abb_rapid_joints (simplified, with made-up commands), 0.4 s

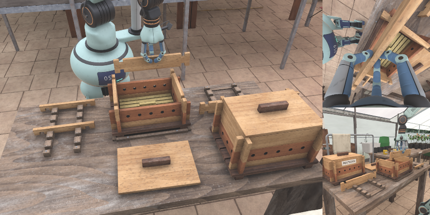R joints -19 1 127 -1 46 36, 310 114 231, -3 2 -100, 96 -29 -4, 14, tips 0 -17 147, 11 9 145, -11 9 145. Torso joints 272. Base. Camera 1187 -293 775, -68 35 -64, 46 89 -1
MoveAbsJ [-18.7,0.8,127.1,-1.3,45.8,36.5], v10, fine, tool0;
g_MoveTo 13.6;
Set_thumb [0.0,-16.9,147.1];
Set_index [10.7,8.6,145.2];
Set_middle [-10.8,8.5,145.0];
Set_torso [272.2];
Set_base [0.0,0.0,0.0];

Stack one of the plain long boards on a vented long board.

MoveAbsJ [-13.1,0.0,130.8,-0.8,43.4,30.6], v150, fine, tool0;
g_MoveTo 0.6;
Set_thumb [0.0,-8.6,143.4];
Set_index [7.9,3.0,143.1];
Set_middle [-7.9,3.0,142.8];
